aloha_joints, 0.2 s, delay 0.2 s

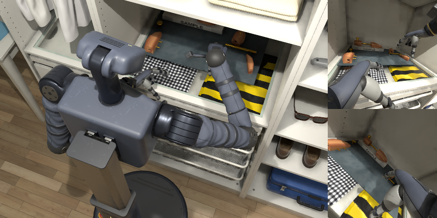R joints 31 35 -29 121 31 -86 29, 535 -177 1092, 10 2 -99, 97 22 11, 96, tips 15 -12 123, 23 106 124, 6 106 125, -10 40 66, -21 39 60. L joints -19 9 -24 133 15 -46 41, 382 -9 1032, 17 -77 -62, -98 -8 -16, 96, tips 15 12 123, 24 -105 124, 6 -106 125, -10 -40 66, -22 -39 60. Torso joints 845. Base. Camera -451 -423 2424, 45 22 -86, 38 -92 -4
[-0.334, 0.163, -0.421, 2.315, 0.270, -0.806, 0.720, 1.00, 0.015, 0.012, 0.123, 0.024, -0.105, 0.124, 0.006, -0.106, 0.125, -0.010, -0.040, 0.066, -0.022, -0.039, 0.060, 0.539, 0.619, -0.498, 2.105, 0.536, -1.493, 0.511, 1.00, 0.015, -0.012, 0.123, 0.023, 0.106, 0.124, 0.006, 0.106, 0.125, -0.010, 0.040, 0.066, -0.021, 0.039, 0.060, 0.845, 0.000, 0.000, 0.000]

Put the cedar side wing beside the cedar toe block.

[-0.337, 0.159, -0.425, 2.317, 0.262, -0.807, 0.719, 1.00, 0.015, 0.012, 0.123, 0.024, -0.105, 0.124, 0.006, -0.106, 0.125, -0.010, -0.040, 0.067, -0.021, -0.040, 0.059, 0.534, 0.623, -0.495, 2.113, 0.535, -1.493, 0.513, 1.00, 0.015, -0.012, 0.123, 0.023, 0.106, 0.124, 0.005, 0.106, 0.125, -0.010, 0.040, 0.067, -0.021, 0.039, 0.060, 0.845, 0.039, 0.002, 0.120]
